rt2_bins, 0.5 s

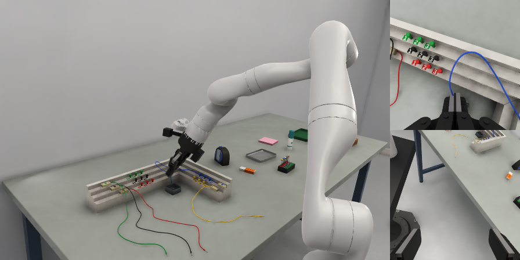R 348 -58 203, 19 65 -74, 96 3 27, 85. L 562 590 74, 15 45 -88, 88 -47 -9, 0. Camera -366 661 511, 94 -14 -30, -13 -99 7

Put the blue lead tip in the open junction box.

0 128 128 128 128 128 128 0 124 122 106 128 128 128 255
